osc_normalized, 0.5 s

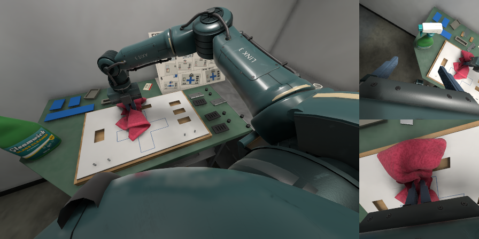R 521 -56 41, 0 -1 -100, -17 -99 1, 9. L 396 302 310, 46 7 -88, 14 -99 -1, 105. Base. Head -31 49. Camera 95 -40 418, 56 -34 -76, -52 -86 0

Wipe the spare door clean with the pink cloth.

[0.112, 0.648, 0.000, 0.000, 0.000, 0.000, 0.92, 0.000, 0.000, 0.000, 0.000, 0.000, 0.000, -0.91, 0.000, 0.000, 0.000, 0.000, 0.000]
